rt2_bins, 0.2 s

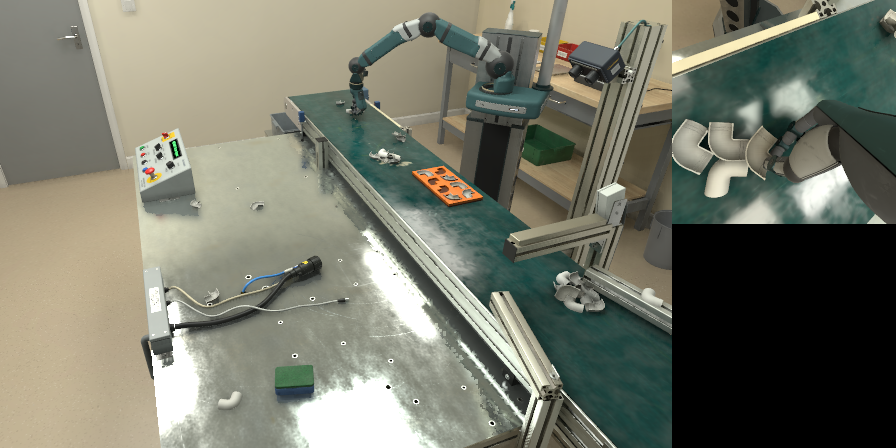R 185 -621 922, -23 -56 -79, 30 73 -61, 0, tips 21 34 125, 21 45 120, 5 40 64. Base. Camera 2286 436 1774, -74 -41 -53, -48 88 0

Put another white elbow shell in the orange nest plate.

0 131 132 147 128 128 124 255 128 128 128 128 128 128 128 128 128 128 128 128
